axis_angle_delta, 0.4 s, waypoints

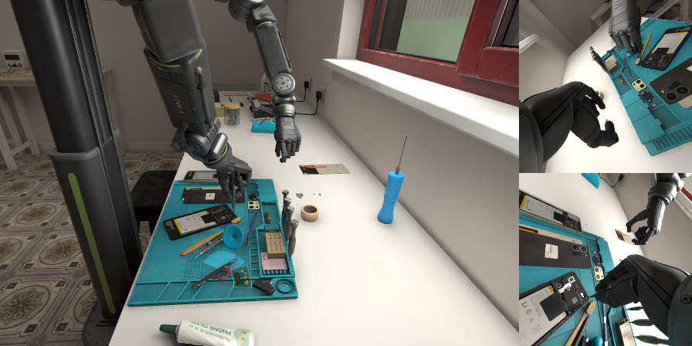R 303 -215 824, 1 -5 -100, 67 75 -2, 1, tips 12 30 105, 19 39 105, 5 47 106, -8 35 52, -18 33 47. L 434 -70 846, -6 0 -100, -13 99 1, 14, tips 14 -21 91, 14 -59 92, 5 -37 63, -8 -33 55, -18 -33 50. Base. Camera 324 -808 1180, 6 89 -45, 100 -6 2

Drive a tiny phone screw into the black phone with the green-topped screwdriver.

right position: 0.1 0.1 -0.1; rotation: -0.01 0.00 -1.00 25.5; gripper: 0.0; thumb: 0.0 0.4 -0.1; index: 0.0 0.0 0.0; middle: 0.0 -0.3 -0.1; ring: 0.0 0.0 0.0; little: 0.0 0.0 0.0
left position: 0.0 0.0 0.0; rotation: -0.53 0.85 0.07 0.1; gripper: 1.4; thumb: 0.0 0.0 0.0; index: -0.1 0.1 0.0; middle: 0.0 0.0 0.0; ring: 0.0 0.0 0.0; little: 0.0 0.1 0.0
base: 0.0 0.0 0.0
